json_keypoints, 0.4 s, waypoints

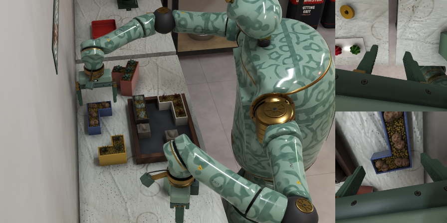R 633 -138 75, 0 0 -100, 99 17 0, 110. L 345 417 172, 0 0 -100, -5 -100 0, 51. Base. Camera 374 1191 1191, 0 -75 -66, -100 -1 0
{"right": {"points": [632.4, -138.4, 195.0, 568.5, -149.0, 74.9, 696.6, -127.2, 75.1]}, "left": {"points": [345.5, 417.3, 292.5, 343.7, 382.1, 172.4, 347.3, 452.8, 172.5]}, "base": [0.0, 0.0, 0.000]}

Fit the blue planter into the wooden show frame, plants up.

{"right": {"points": [631.1, -138.8, 156.0, 568.1, -150.5, 35.5, 696.2, -128.6, 36.5]}, "left": {"points": [345.3, 417.1, 292.6, 343.5, 382.0, 172.5, 347.2, 452.7, 172.6]}}
